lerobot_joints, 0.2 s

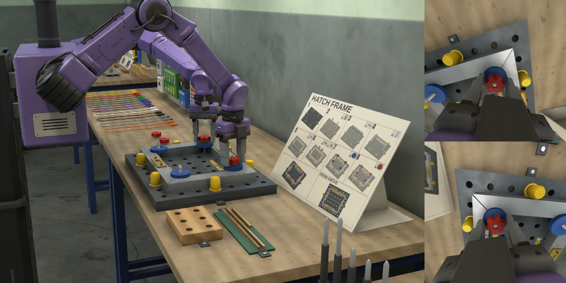R joints 133 -3 10 91 5 -49 99, 541 -167 907, 0 0 -100, -95 -31 0, 49. L joints 111 22 54 89 91 76 -80, 531 96 906, 0 0 -100, 91 -42 0, 49. Torso joints 752. Base. Camera 50 -1551 1384, 28 92 -27, 95 -30 -1
{"right_j1.pos": 133.2, "right_j2.pos": -3.2, "right_j3.pos": 9.7, "right_j4.pos": 91.4, "right_j5.pos": 5.4, "right_j6.pos": -48.8, "right_j7.pos": 99.0, "right_grip.pos": 52, "left_j1.pos": 110.8, "left_j2.pos": 22.0, "left_j3.pos": 54.0, "left_j4.pos": 88.9, "left_j5.pos": 90.6, "left_j6.pos": 75.8, "left_j7.pos": -80.4, "left_grip.pos": 52, "t1.pos": 752.4, "forward.pos": 0.0, "left.pos": 0.0, "turn_left.pos": 0.0}

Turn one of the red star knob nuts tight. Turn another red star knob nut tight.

{"right_j1.pos": 131.5, "right_j2.pos": 4.0, "right_j3.pos": 16.1, "right_j4.pos": 91.3, "right_j5.pos": -7.9, "right_j6.pos": -50.8, "right_j7.pos": 68.9, "right_grip.pos": 52, "left_j1.pos": 110.7, "left_j2.pos": 22.4, "left_j3.pos": 54.3, "left_j4.pos": 89.3, "left_j5.pos": 90.3, "left_j6.pos": 75.5, "left_j7.pos": -40.2, "left_grip.pos": 52, "t1.pos": 752.3, "forward.pos": 0.2, "left.pos": 0.0, "turn_left.pos": 0.0}
